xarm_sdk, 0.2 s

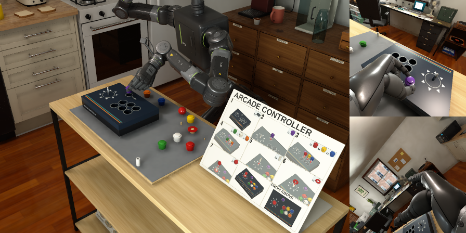R 396 -115 468, 34 94 -3, 93 -33 16, 96, tips 15 -12 123, 21 106 124, 4 106 125, -13 107 122, -28 104 102. L 518 230 107, 62 -35 -70, -49 -87 0, 13, tips 15 -27 124, 15 -65 126, 7 -45 63, -10 -42 56, -22 -41 51. Camera 1039 1645 909, -39 -75 -54, -89 46 0
right.set_servo_cartesian([396.1, -114.7, 468.0, 101.1, -80.8, 149.3])
right.set_gripper_position(850)
right.move_thumb(14.9, -12.0, 123.1)
right.move_index(21.1, 105.6, 124.2)
right.move_middle(4.0, 106.3, 125.3)
right.move_ring(-12.5, 106.7, 121.6)
right.move_little(-28.1, 104.4, 102.2)
left.set_servo_cartesian([518.0, 229.5, 106.5, 179.8, -45.2, -29.4])
left.set_gripper_position(119)
left.move_thumb(14.8, -26.6, 124.3)
left.move_index(15.2, -64.8, 125.6)
left.move_middle(6.7, -45.3, 63.1)
left.move_ring(-10.1, -42.2, 56.1)
left.move_little(-21.9, -41.4, 51.1)

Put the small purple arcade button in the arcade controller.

right.set_servo_cartesian([396.0, -114.6, 468.1, 101.3, -80.7, 149.1])
left.set_servo_cartesian([519.4, 228.1, 97.4, 179.9, -45.2, -29.4])
left.set_gripper_position(0)
left.move_thumb(15.3, -35.5, 122.3)
left.move_index(16.4, -56.1, 123.5)
left.move_middle(6.6, -44.5, 63.7)
left.move_ring(-10.6, -41.7, 56.2)
left.move_little(-21.5, -41.4, 51.1)
